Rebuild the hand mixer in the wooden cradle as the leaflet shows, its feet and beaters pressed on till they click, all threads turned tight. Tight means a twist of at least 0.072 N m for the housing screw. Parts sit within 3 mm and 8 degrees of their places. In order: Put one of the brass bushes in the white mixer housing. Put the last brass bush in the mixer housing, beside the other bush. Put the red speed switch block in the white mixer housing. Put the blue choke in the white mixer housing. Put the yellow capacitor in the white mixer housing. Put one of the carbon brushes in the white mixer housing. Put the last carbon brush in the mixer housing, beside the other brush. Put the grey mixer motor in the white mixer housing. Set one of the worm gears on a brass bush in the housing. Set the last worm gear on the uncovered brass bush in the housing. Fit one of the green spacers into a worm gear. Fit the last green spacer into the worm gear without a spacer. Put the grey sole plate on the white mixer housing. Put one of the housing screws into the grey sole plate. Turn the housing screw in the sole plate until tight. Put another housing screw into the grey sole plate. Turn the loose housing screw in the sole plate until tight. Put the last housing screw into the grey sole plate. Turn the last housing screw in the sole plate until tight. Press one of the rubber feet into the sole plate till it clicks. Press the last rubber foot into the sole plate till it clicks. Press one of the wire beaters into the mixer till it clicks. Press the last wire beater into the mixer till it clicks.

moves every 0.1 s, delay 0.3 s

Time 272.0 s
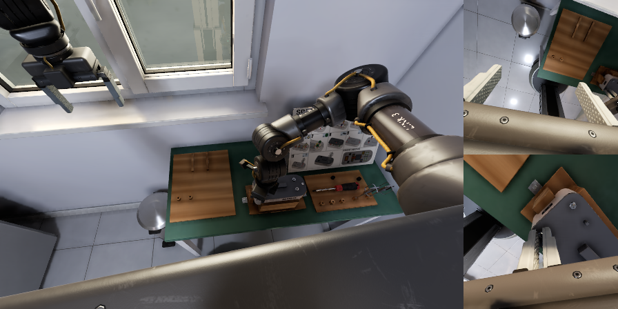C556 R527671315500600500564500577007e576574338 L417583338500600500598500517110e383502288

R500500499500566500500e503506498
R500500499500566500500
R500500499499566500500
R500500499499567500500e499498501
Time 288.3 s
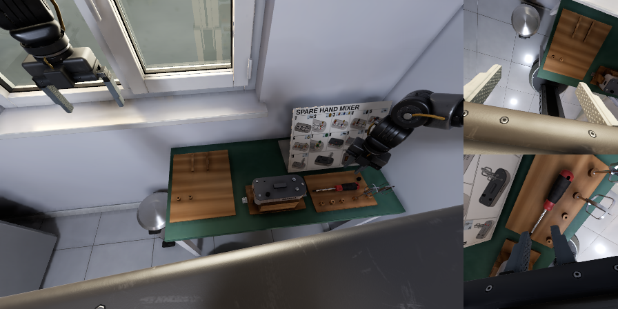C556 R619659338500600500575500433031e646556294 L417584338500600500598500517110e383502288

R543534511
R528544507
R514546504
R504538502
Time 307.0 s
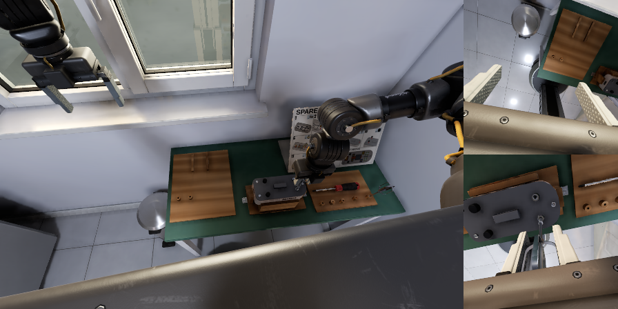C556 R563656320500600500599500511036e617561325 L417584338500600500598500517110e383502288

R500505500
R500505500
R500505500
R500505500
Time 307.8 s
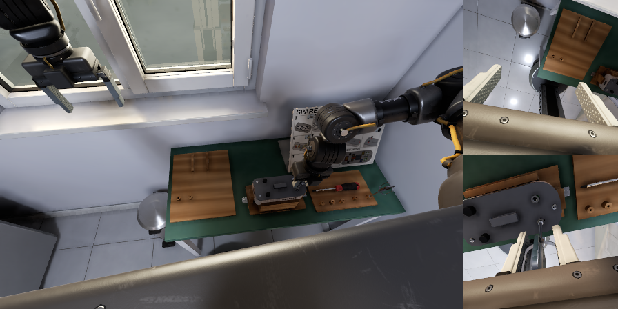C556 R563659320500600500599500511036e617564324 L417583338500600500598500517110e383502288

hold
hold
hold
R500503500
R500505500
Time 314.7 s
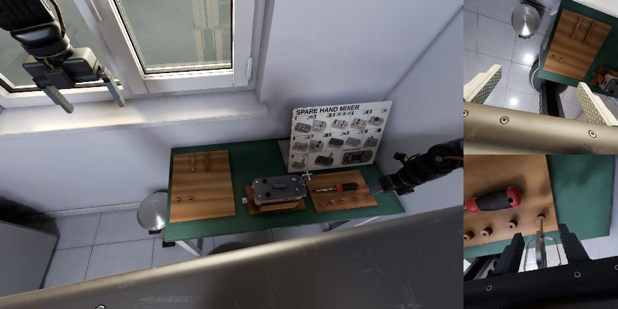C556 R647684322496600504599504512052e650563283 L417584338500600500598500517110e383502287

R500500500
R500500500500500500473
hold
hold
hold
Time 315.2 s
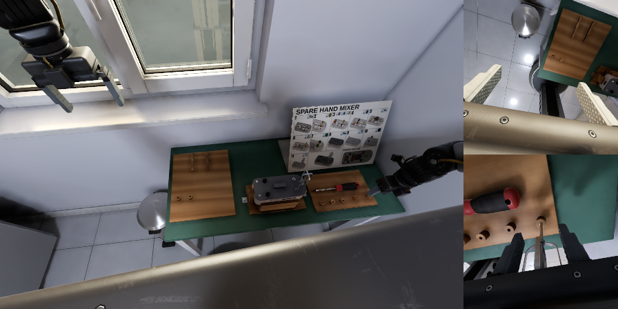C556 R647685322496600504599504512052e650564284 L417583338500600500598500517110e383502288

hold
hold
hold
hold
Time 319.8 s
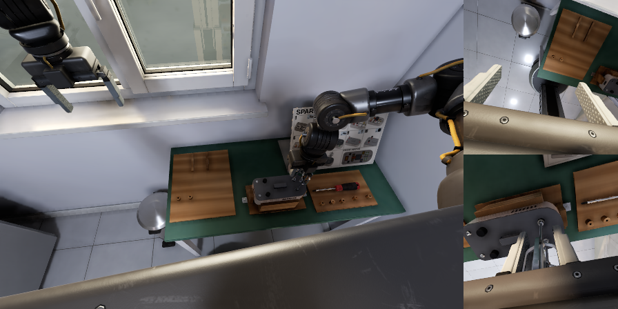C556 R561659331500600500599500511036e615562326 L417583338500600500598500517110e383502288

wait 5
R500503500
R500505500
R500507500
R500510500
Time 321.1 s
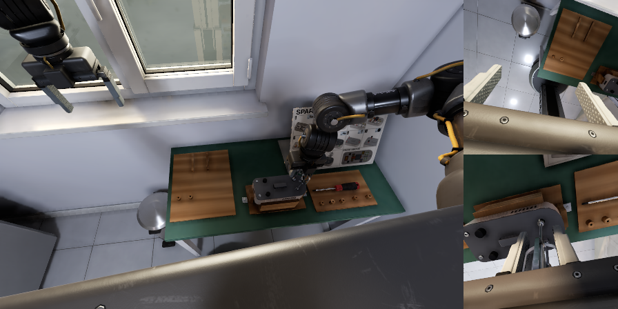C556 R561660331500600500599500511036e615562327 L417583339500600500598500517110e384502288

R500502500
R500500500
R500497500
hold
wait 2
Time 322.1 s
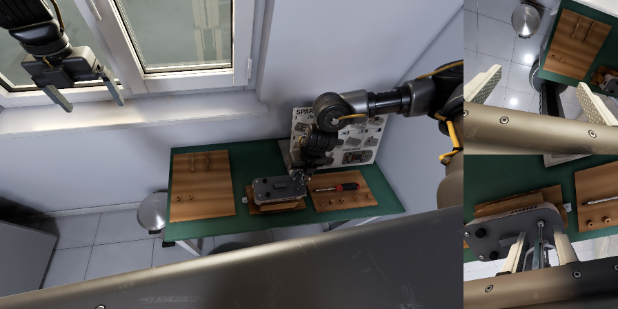C556 R561660331500600500599500511036e615562326 L417583338500600500598500517110e383502288

hold
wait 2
R500499500
R500494500
R500486500
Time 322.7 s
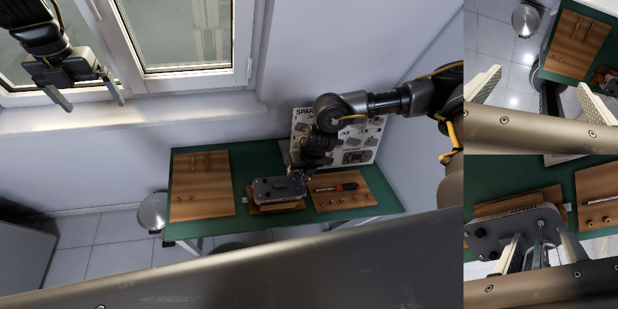C556 R561660331500600500599500511052e615562326 L417583338500600500598500517110e383502288

R500472500
R500460500e505471500
R500450500e502457501 Le500500500
R499448499e500453500
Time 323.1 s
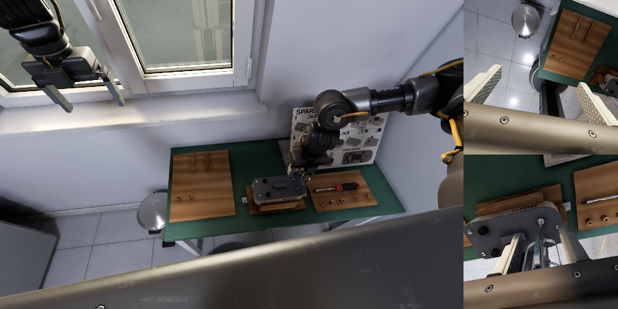C556 R561655331500600500599500511052e615559326 L417583338500600500598500517110e383502288

R492454493e492455503
R483463486e483462507
R467477473e464474517
R455487464499500500528e446486524
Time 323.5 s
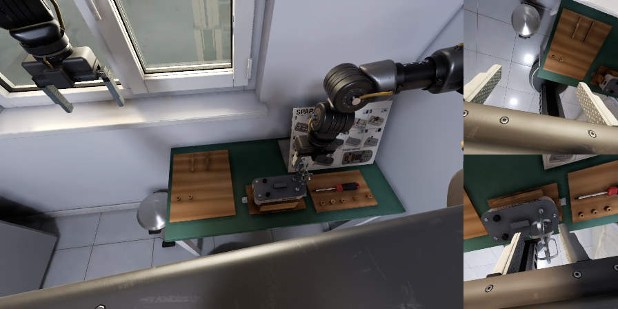C556 R560636330500600501599500511052e616543326 L417584338500600500598500517110e383502288

R450492461e437491527
R456495466e438493522
R468497474
R480498483
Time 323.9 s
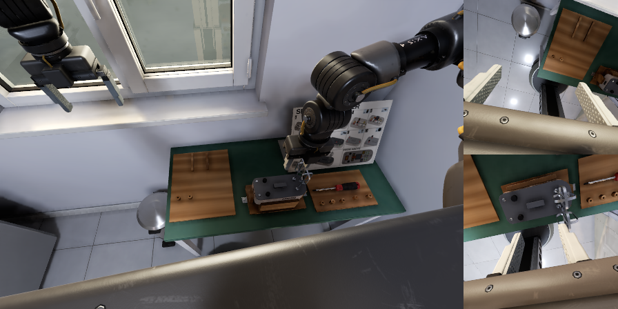C556 R545628318500600500599500511053e598534334 L417583338500600500598500517110e383501288

R491499491
hold
R500500500500500500500
hold
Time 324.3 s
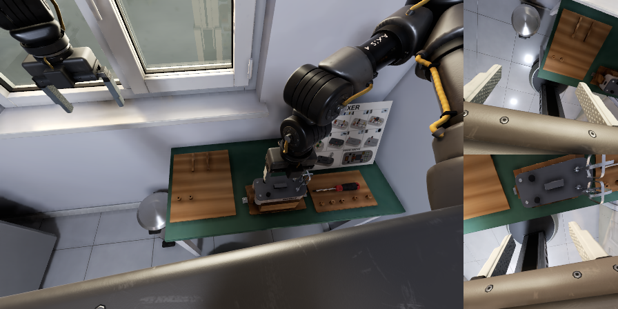C556 R536628311500600500599500511080e583533339 L417584338500600500598500517110e384502288

hold
hold
hold
hold
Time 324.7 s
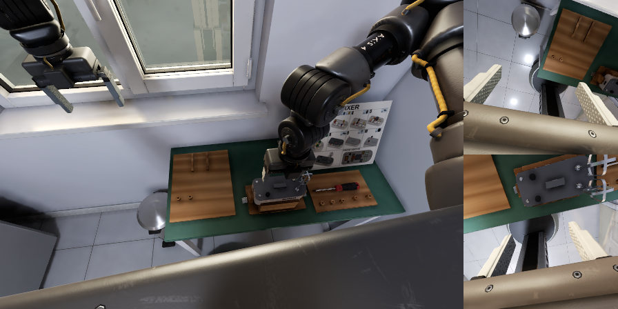C556 R536628310500600500599500511080e582533339 L417583338500600500598500517110e383502288

hold
hold
hold
hold
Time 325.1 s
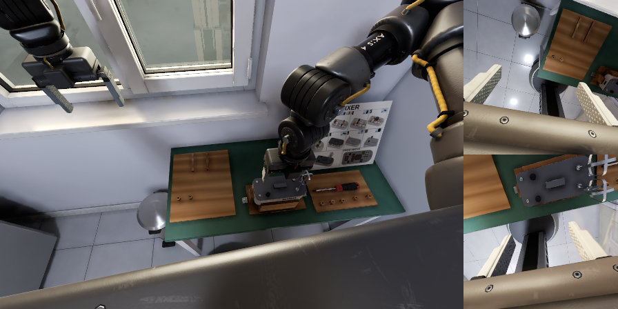C556 R536628311500600500599500511080e582533339 L417583338500600500598500517110e383502288

hold
hold
hold
hold
hold
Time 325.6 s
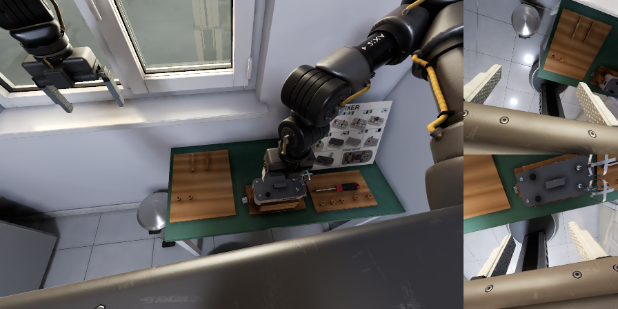C556 R536628311500600500599500511080e583533339 L417583338500600500598500517110e384502288

hold
hold
hold
hold
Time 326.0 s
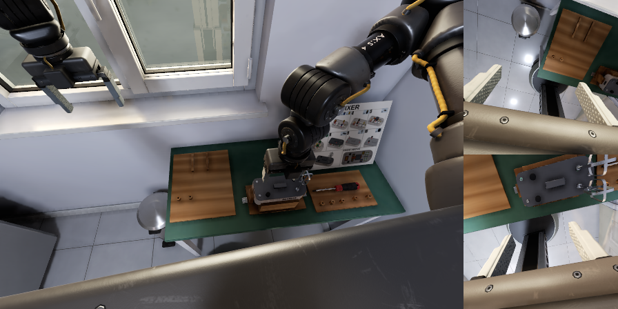C556 R536628311500600500599500511080e582533339 L417583338500600500598500517110e383502288

done
